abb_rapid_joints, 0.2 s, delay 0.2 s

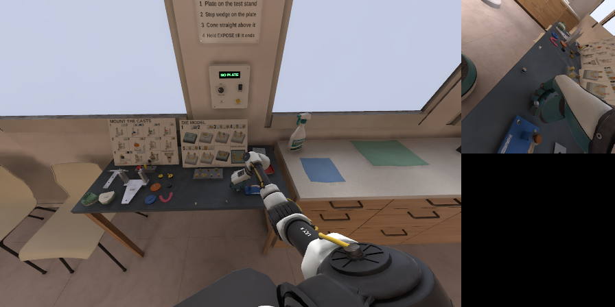R joints 31 19 61 52 -85 -78, 516 -299 15, 0 0 -100, 38 93 0, 9, tips 15 35 124, 24 59 125, 6 58 125, -10 42 59, -21 40 53. Torso joints 458. Base. Head -26 41. Camera 68 -41 729, 68 -32 -66, -43 -90 0
MoveAbsJ [30.9,19.4,61.3,52.4,-85.0,-77.6], vmax, fine, tool0;
g_MoveTo 8.7;
Set_thumb [14.9,34.8,124.2];
Set_index [23.7,58.9,125.1];
Set_middle [5.7,58.2,124.7];
Set_ring [-10.0,41.7,58.7];
Set_little [-21.2,40.4,53.3];
Set_torso [457.7];
Set_base [0.0,0.0,0.0];
Set_head [-25.5,40.8];

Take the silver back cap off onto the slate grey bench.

MoveAbsJ [30.8,19.5,61.4,52.6,-85.2,-77.6], vmax, fine, tool0;
g_MoveTo 13.4;
Set_thumb [15.1,31.7,124.3];
Set_index [23.8,62.1,125.2];
Set_middle [5.7,61.3,124.8];
Set_ring [-10.2,41.9,58.9];
Set_little [-20.7,40.5,53.3];
Set_base [0.1,-0.1,0.0];
Set_head [-25.5,40.7];
